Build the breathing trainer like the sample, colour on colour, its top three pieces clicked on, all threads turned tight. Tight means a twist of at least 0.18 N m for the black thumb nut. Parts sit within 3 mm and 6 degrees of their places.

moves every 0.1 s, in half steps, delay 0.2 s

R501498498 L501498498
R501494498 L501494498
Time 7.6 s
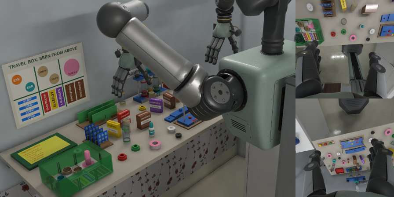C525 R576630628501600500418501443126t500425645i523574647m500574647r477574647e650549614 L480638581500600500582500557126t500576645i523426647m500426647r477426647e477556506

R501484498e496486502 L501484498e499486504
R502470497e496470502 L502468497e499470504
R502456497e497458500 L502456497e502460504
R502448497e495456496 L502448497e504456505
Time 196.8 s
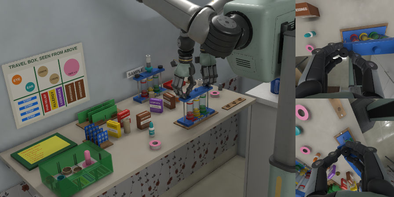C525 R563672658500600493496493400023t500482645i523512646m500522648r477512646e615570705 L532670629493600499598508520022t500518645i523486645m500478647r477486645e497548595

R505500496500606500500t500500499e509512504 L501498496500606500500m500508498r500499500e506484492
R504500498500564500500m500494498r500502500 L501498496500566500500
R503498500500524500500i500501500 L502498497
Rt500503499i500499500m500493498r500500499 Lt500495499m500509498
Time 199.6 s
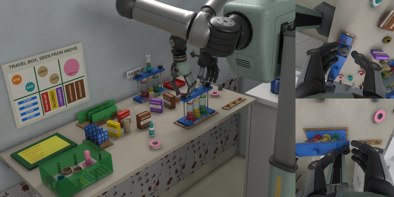C525 R563670657503600506541493591034t500474645i523524646m500525647r477525646e602553695 L531668629507600499402507518034t500526645i523476647m500475647r477476646e482563581

R506502499500382500500e508486499 L502500497500384500500
R506504499500392500500 L502502497500392500500
R503508500500432500500 L504508498498432499500
R501508498500476500500 L504510498500476500500
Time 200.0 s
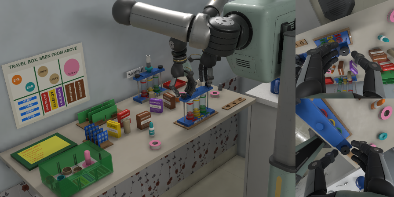C525 R564670657497600506458493590034t500474645i523524646m500525647r477525646e604550694 L531669628505600505422507438034t500526645i523476647m500475647r477476646e480567578

R500506500
L501502498500500500500
hold
R504498498
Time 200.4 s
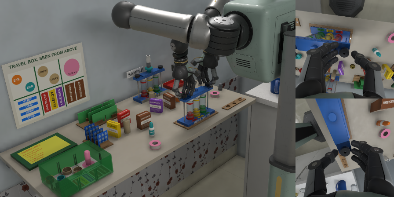C525 R563672657496600506448493585034t500474645i523525646m500525647r477525646e603551694 L531670628505600505429507429034t500526645i523476647m500475647r477476646e479569579

hold
hold
R504498498500502500500t500503500i500497500m500497500r500497500 L502498497500502500500t500496500i500503500m500503500r500503500
R505498496500504500500t500504500i500496500m500495500r500496500 L502496497500504500500t500494500i500505500m500505500r500505500
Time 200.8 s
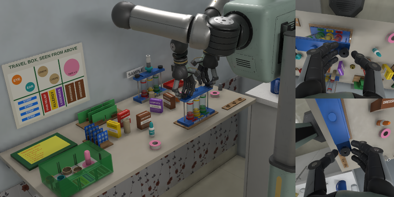C525 R564672657496600506448493585034t500474645i523525646m500525647r477525646e604551694 L531671628505600505429507430034t500526645i523476647m500475647r477476647e479569579

R504500495500506500500t500504500i500496500m500495500r500496500 L501496498500506500500i500505500m500505500
R502500497t500504500i500496500m500499500r500496500 L501498498t500494500i500505500m500501500r500505500
R501498498500506500500t500504500i500496500m500501500r500496500 L501500498500506500500t500499500i500501500m500501500r500501500
R501498498500516500500t500504500i500496500r500496500 L501500498500516500500t500494498i500502499m500504499r500502499e502492501
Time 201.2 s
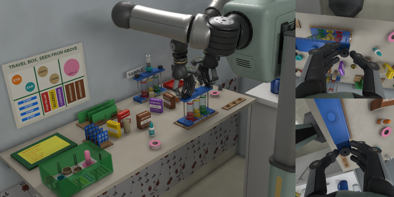C525 R564672656496600506451493587027t500477645i523520646m500522647r477521646e603551694 L531670628505600505427507432026t500521645i523480647m500477647r477480647e479569579

R501500498500554500500t500503499i500499500m500496499r500499500 L502498501500554500500t500489495i500504498m500508497r500504498
R498498499500592500500t500508497i500498499m500493498r500497499e488510496 L502498501502594501500t500486494i500506498m500509497r500506498
R496498499500610500500t500513495i500495498m500491498r500495498 L500498503502610501500t500488495m500509497
R498498499500616500500m500492498 L500498503500614500500t500488496i500504499m500511497r500504499e515480521
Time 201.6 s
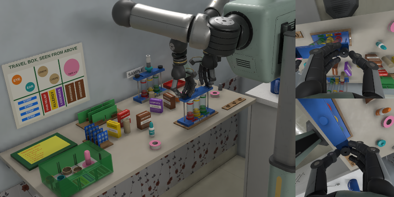C525 R564672656499600507488493599023t500481644i523517646m500521646r477518646e602553694 L531670628507600503406507466023t500518644i523484645m500477647r477484645e480566579

R498498499500614500500t500512496i500495499m500490498r500495499 L503498502500614500500m500513497
R499498502500616500500m500488497 L505496504502616501500
R500498503500614500500e508520513 L506498502502614501500i500502500m500514496e523476529
R502498504500614500500i500498499m500486496r500498499 L506498502502614501500r500501500
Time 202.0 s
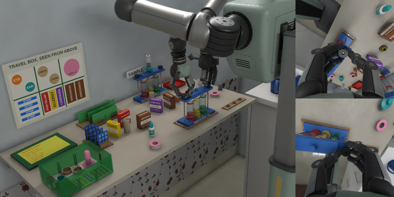C525 R563672657505600505569493572021t500484644i523512644m500523647r477512645e602557696 L531670629506600497414507550023t500517644i523488644m500476647r477488644e483562584

R503498502500614500500i500498500r500498500 L507498500500614500500t500489496
R503498502500616500500i500499500r500499500e520522517 L506498499500616500500e527474527
R502498504500616500500t500509496 L506498499502616501500
R503498502500614500500t500509497m500487497r500501500 L507498498502614501500
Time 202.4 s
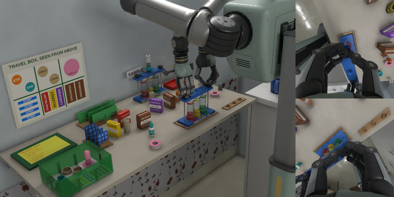C525 R563672657507600499599493493021t500484644i523510644m500522647r477510644e605562699 L532671630502600493483507598022t500517644i523489644m500477647r477488644e489556590

R503498502500614500500t500508497i500501500m500488497e527520517 L505498496502614501500
R504498501502614501500t500507498i500501501 L504498495502614501500
R506496499502614501500t500506498i500502501m500489497r500501501 L505496494500614500500e520474510
R506498499500616500500r500501501 L502496494500616500500e520472507
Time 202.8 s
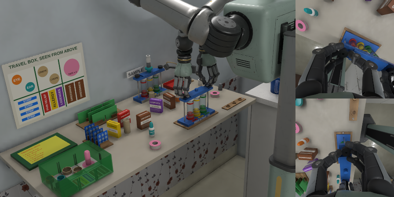C525 R563672658504600495559493419021t500483644i523511644m500522647r477511644e611567703 L532671630495600495564507576022t500517644i523489644m500477647r477489644e494552594

R504498501500614500500t500505498m500490497 L502498494500614500500t500490496
R504498498500614500500i500501500r500502500 L503498492500614500500
R505498496500616500500t500503499i500502500m500491498e517516507 L500496493501616498500e506480492
R504498495500608500500 L499496494501608498500t500491497
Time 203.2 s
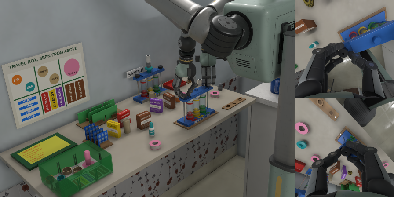C525 R564672658498600494476493403021t500483644i523512645m500522647r477512645e616572706 L533671629492600500600507500022t500517644i523489644m500477647r477489644e498546595

R502498497500568500500t500504499m500490497 L501498496500566500500
Rt500506498i500499500m500489497r500499500 L501498496500524500500
Rt500507498
R501498498500500500500 Li500499501m500513497r500500501
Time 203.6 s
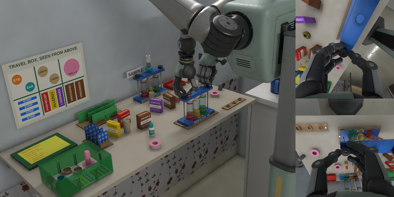C525 R564672658495600495431493428022t500483645i523513645m500522647r477513645e618574707 L532670628494600503586507450023t500517644i523489644m500477647r477489644e498544594

Lt500492497
Rt500505498m500490497
Rt500503499i500501501m500491498r500501501 Lt500493498m500511497r500499500
Rt500502499i500502501r500502501 Lt500495498i500499500
Rm500492498 L501496496t500496499m500510498r500498501
Rt500501500r500502500 Lt500496499i500498501m500509498r500498501
Ri500501500m500493498 Lt500496499
R501498498 Lt500496499
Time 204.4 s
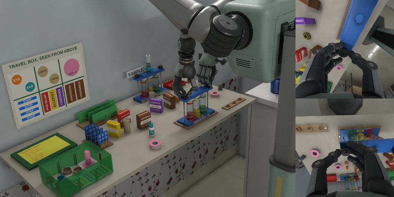C525 R564672658495600495431493428022t500482645i523514646m500522648r477515646e618573707 L532670628494600503586507450024t500518645i523487646m500477648r477487646e498544593

Rt500502499 Lt500497499i500498500m500508498r500498500
R501498498t500501499m500496499 Lt500499500i500499500m500504499r500499500
R501496498t500501500m500500501 Lt500499500i500501500m500499500r500501500
R501494498t500499500m500501500 L501494498t500501500i500501500r500501500
R501492498i500501500r500501500 L501492498i500499500m500499500r500499500
R500490497500474500500t500498500i500502500m500501499r500502500 L500492500500472500500t500501500m500499500
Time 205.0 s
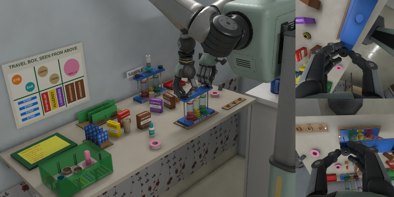C525 R564671658495600495431493428025t500481645i523515646m500523648r477515646e618573707 L532670628494600503586507450026t500520646i523486646m500476648r477486646e498543593

R500490497500426500500t500498500e497486498 L499492502500426500500t500501500i500498500r500498500
R497492498500394500500t500494500i500507500m500504499r500506500e489478495 L499494502500394500500t500505500i500494500m500495500r500494500
R497496498500384500500t500493500i500509501m500504500r500508501e481476489 L500498503500384500500t500507499i500491500m500495499r500491500
R498498496500382500500m500502500 L500500500500384500500i500491500m500497499
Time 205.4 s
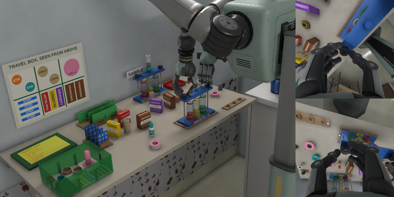C525 R564670658498600493472493404028t500479645i523517646m500524647r477518646e617570706 L532668629493600500600507495029t500521646i523484646m500474648r477484646e497545593

R498498496502382501500t500497500 L500498500500382500500m500500499e488520499
R498498496502384501500i500502500m500499499 L498498499500384500500m500502500r500497501
R499498494500384500500r500501500 L498498499499384502500m500503500
R501498496500384500500e473480483 L500500497499384502500m500503500
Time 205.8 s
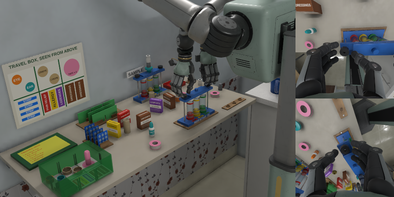C525 R563670658504600495565493424035t500474645i523525647m500526647r477524647e612566703 L532669629496600495558507581037t500527645i523475646m500472647r477476646e494549593

R501498496502382501500m500499500 L498498499500382500500
R501498496502382501500 L498498499500382500500e475524480
R502500494500384500500 L500500497500384500500
R502498494500384500500e480474480 L500500497500386500500
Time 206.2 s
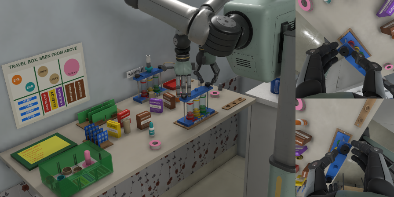C525 R563670657507600500600493493034t500474645i523525647m500525646r477525647e606561700 L531668629501600493483507598035t500527645i523475646m500475647r477475647e489555589

R504498495502384501500 L500498497500384500500
R502498497502382501500 L501498496500382500500e479522475
R505500496500384500500 L501500496500384500500
R504498498500384500500 L502498497500382500500
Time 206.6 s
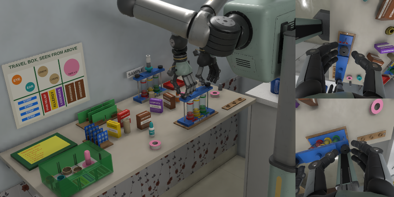C525 R563670657505600505569493572033t500474645i523525647m500525646r477525647e603556696 L531669629506600497413507550035t500527645i523475646m500475647r477475647e484560584

R504498498500382500500e503480492 L502498497500382500500e486518482
R504500498502384501500 L502500497500384500500
R506502499502382501500 L504502495498382499500
R504506501500410500500 L502504497498410499500e495516496
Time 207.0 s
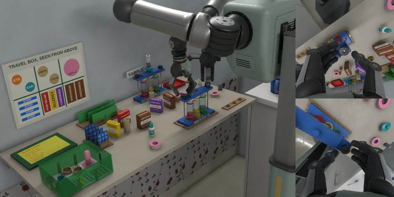C525 R563670656499600507487493599033t500474645i523525647m500525646r477525647e603552694 L531669629506600503407507463035t500527645i523475646m500475647r477475647e480565579

R503510500500458500500 L504508498500458500500
R503508500500490500500 L503508500
hold
R501500498 L501500498
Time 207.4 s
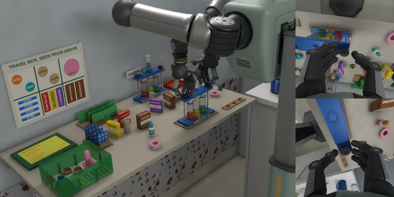C525 R564671657496600506448493585033t500474645i523525647m500525646r477525647e604552695 L531670628505600505429507430035t500527645i523475646m500475647r477475647e480567579

hold
hold
R502498497500504500500t500504500i500496500m500497500r500496500 L501498498500502500500t500497500i500502500m500504500r500504500
R502498497500506500500t500505500i500495500m500495500r500495500 L501498498500504500500t500496501i500504501m500505500r500505500
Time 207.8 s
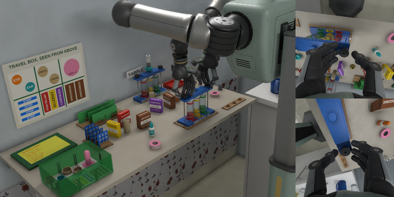C525 R564672657496600506449493585033t500474645i523525647m500525646r477525647e604552695 L531670628505600505429507430035t500527645i523475646m500475647r477475647e480567579

R501500498500504500500t500506500i500495500r500495500 L501498498500504500500t500496501m500505500r500505500
R501500498500504500500t500505500i500495500m500501500r500495500 L502498497500504500500t500495500i500504500m500506500r500505500
R502498497500506500500t500502500i500499500m500499500r500499500 L501498498500506500500t500494500i500506500m500500499r500505500
R502498497500516500500t500506498i500498499m500496499r500498499 L501500498500516500500t500496498i500502499m500503499r500501499
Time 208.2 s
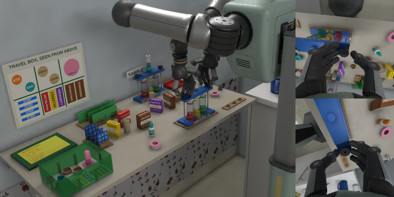C525 R564672657497600506451493587026t500479645i523520647m500522647r477520647e604552695 L531670628505600505427507432027t500523645i523479647m500478647r477480647e480567579

R500498497500554500500t500511495i500496498m500492498r500496498e492504497 L501500498502554501500t500493497i500503499m500505498r500503499
R498498499500592500500t500513495i500494498m500491498r500494498 L500498500502594501500t500489495i500504498m500508498r500504498
R498498499500610500500t500513495i500494498m500490497r500494498 L499498502500612500500t500488495i500505498m500509497r500505498e513482517
R498498499500616500500m500489497 L500498503500614500500t500488496i500506498m500511497r500505498
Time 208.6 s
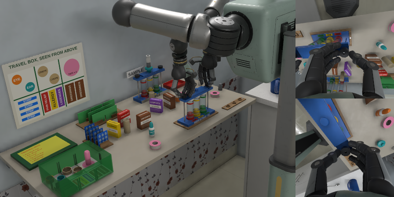C525 R563672656499600507489493599022t500483644i523516645m500522647r477516645e602554695 L531671628506600503406507466022t500518644i523483646m500478647r477484646e480566579

R499498502500616500500i500497499m500488497r500497499 L503498502502616501500i500504499m500512497r500504499
R500498500500614500500i500498500r500498500e504518508 L504498501502614501500m500513497e522476528
R500498503500614500500 L506496502500614500500m500514496r500502500
R502498501500616500500m500487496 L504498501500616500500i500501500
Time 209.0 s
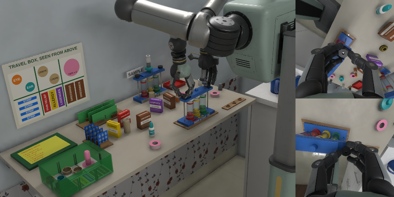C525 R563672657505600505568493573021t500484644i523512644m500523647r477511644e602558696 L531671629506600497413507549021t500516643i523488644m500477647r477489644e484561584

R502498504500616500500i500499500r500499500e517522517 L504498501502616501500i500501500m500515496r500501500e526476529
R502498504500616500500 L504498501502616501500
R503498502500616500500t500510496 L507498498502616501500
R503498502500616500500e526522519 L505498496502616501500e526474522
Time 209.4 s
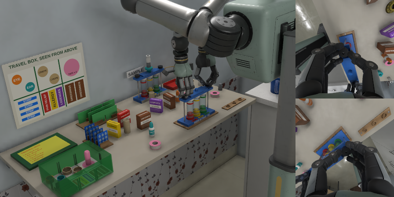C525 R563672657507600500600493494021t500484644i523511644m500523647r477510644e605563699 L532671630502600493483507598021t500516644i523489644m500478647r477490644e489556590

R503498502500612500500 L505498496500612500500
R504498501500614500500 L504498495500614500500t500491497m500513496
R504498501500614500500t500509497e528520516 L505498494502614501500t500492497e520476510
R503498500500616500500 L505498494503616500500i500499501r500499501e518474506
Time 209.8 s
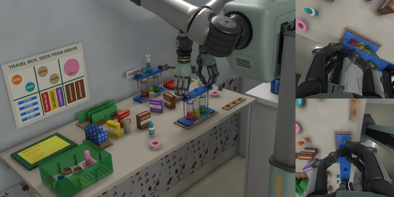C525 R563672658504600494559493420021t500484644i523510644m500523647r477510644e611568704 L532671629495600494564507577021t500517644i523489644m500478647r477490644e495551594

R504496498500616500500 L502498494501616498500e514478501
R505496496500616500500t500508497 L502498494500616500500t500493498m500512497
R504498495500614500500t500508498i500501501r500501501 L502496494500614500500i500499500r500499500
R504498495500608500500t500507498m500487497e509512504 L502498494500608500500t500494498m500511497
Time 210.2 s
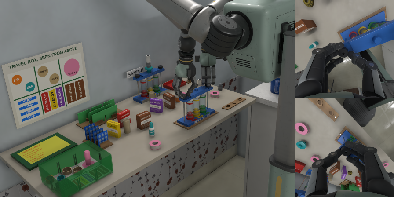C525 R564672658498600493476493403021t500484644i523510644m500523647r477510644e617572706 L532671629493600500600507499021t500517644i523488645m500478647r477489645e498545595

R502498497500568500500m500488497 L501498496501568498500t500495498i500499500m500510497r500499500
R500498497500522500500t500506498i500501500m500490497r500501500 L501498498501522498500t500497499i500498501r500498501
R500498497500504500500t500504499i500502501m500491498r500502501 L501498498
Rt500502500i500503501m500492498r500503501 L501498498500500500500
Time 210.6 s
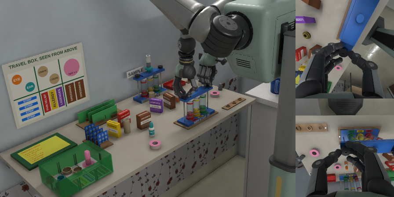C525 R564672658495600495431493428022t500483645i523511645m500522647r477511645e618574707 L532671628494600504586507450022t500517644i523487645m500478647r477488645e498543593

R501498498t500502499i500503501m500493498r500503501
Rt500501499m500495498 Lt500497499m500507498
R501498498t500501500i500499500m500498500r500499500 Lt500499500m500502500
R501496498t500501500m500501500 L503496500t500501500m500499500
R501494498t500500499i500499500r500499500 L503492500i500499500r500499500
R501492498500492500500t500499500i500501500m500501500r500501500 L501490498500492500500t500501500i500498500m500499500r500498500
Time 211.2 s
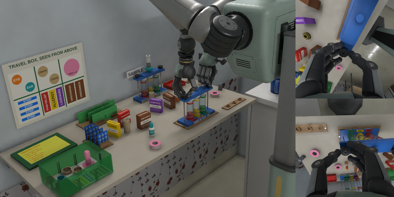C525 R564671658495600495431493428024t500481645i523513646m500523648r477513646e618574707 L532670628494600504586507450024t500518645i523486646m500477648r477487646e498543593

R500490497500450500500m500501500 L500490500500450500500t500501500
R497490498502406501500t500497500i500504500m500503500r500504500 L499492502500406500500t500504500i500495500m500497500r500495500e498508506
R497494498502388501500t500493500i500509500m500506499r500509500 L499494502500388500500t500507500i500491500m500495499r500490500e497512508
R498498499500386500500t500493500i500510500m500504499r500510500 L500498500500386500500i500492501m500496499r500491501
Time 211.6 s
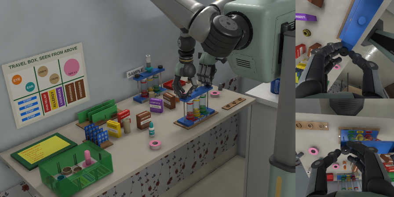C525 R564670658496600494452493412025t500481645i523514646m500524647r477514646e618572706 L532669629493600502596507475025t500519645i523485646m500476648r477485646e498543593

R498498499501382498500i500508501r500508501e473478486 L500500500499382502500t500505500i500494501m500499499
R498498496502382501500m500499500 L500500500498382499500m500502500r500497501
R498498496502384501500m500498500 L498498499500384500500e480526493
R499498494500382500500m500497500 L498498499500382500500r500499500
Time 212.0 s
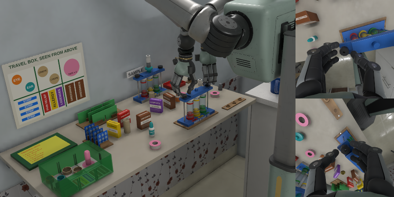C525 R563670658502600494537493407036t500474645i523524646m500528647r477523646e613567704 L532668629494600496581507558035t500526645i523476646m500473647r477476646e495548593

R499498494500382500500 L498498499500382500500e479524488
R501500496502384501500 L498500496500384500500
R501498496502384501500e475474480 L500498497500386500500
R502498494500384500500 L500498497500384500500
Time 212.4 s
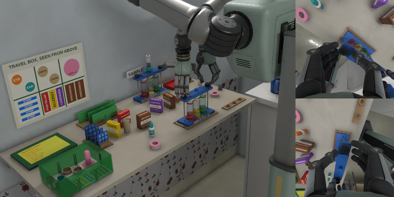C525 R563670658506600498595493471034t500473645i523524647m500525647r477524647e607563700 L532668629500600493505507600034t500527645i523476647m500475647r477475647e490553590

R502498494500384500500 L500498497500384500500e479522478
R504500495502384501500 L501500496498384499500
R504498498502382501500e491478486 L500498497498382499500
R505498496500384500500 L501498496500384500500
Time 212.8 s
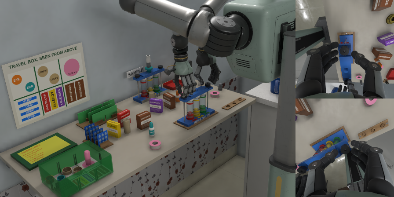C525 R563670657505600505576493564034t500473645i523525647m500525647r477524647e603558697 L531668629506600496419507559034t500527645i523476647m500475647r477475647e485559584

R504498498500384500500 L502498497499384502500e485520484
R506500499500382500500 L502500497499382502500
R504502501502382501500 L504502498500382500500e488518486
R506504499502392501500e510488500 L504504495500392500500
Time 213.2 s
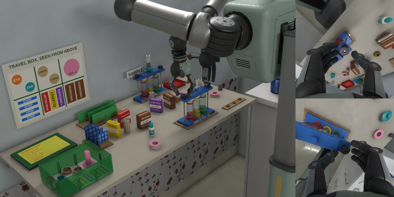C525 R563670657501600507509493599034t500473645i523525647m500525647r477524647e603553695 L531668629507600501401507485034t500527645i523476647m500475647r477475647e481564580

R504506498500434500500 L502506497500434500500
R501508498500476500500 L503508500500476500500
L503506500500496500500
L501502498
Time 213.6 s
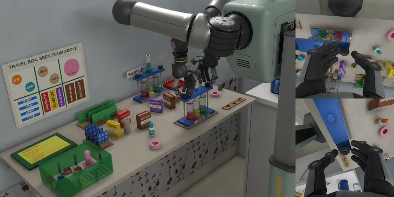C525 R564671657496600506449493585034t500473645i523525647m500525647r477524647e604552695 L531670628505600505429507430034t500527645i523476647m500475647r477475647e480567580

hold
hold
R504500498500502500500t500502500i500498500m500498500r500498500 L502498497500502500500t500498500i500502500m500502500r500502500
R504500498500504500500t500505500i500495500m500495500r500495500 L501498496500504500500t500495500i500505500m500506500r500505500
